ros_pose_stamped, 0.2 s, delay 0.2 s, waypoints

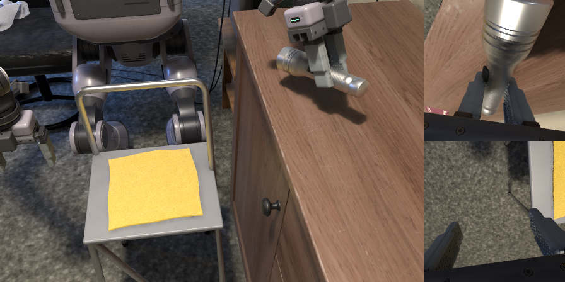R 521 -203 648, 0 0 -100, 0 100 0, 94. L 629 382 893, 42 26 -87, -53 85 0, 29. Camera 1126 123 1277, -70 9 -71, 13 99 0
right_pose: {position: {x: 0.5209, y: -0.2025, z: 0.6482}, orientation: {x: 0.000, y: -1.000, z: 0.000, w: 0.000}}
right_gripper: {position: 0.0940}
left_pose: {position: {x: 0.6291, y: 0.3825, z: 0.8931}, orientation: {x: -0.266, y: 0.929, z: 0.071, w: 0.248}}
left_gripper: {position: 0.0290}

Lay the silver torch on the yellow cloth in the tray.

right_pose: {position: {x: 0.5207, y: -0.2027, z: 0.6484}, orientation: {x: 0.000, y: -1.000, z: 0.000, w: 0.000}}
left_pose: {position: {x: 0.6230, y: 0.3410, z: 0.9014}, orientation: {x: -0.033, y: 0.938, z: 0.156, w: 0.309}}
left_gripper: {position: 0.0001}
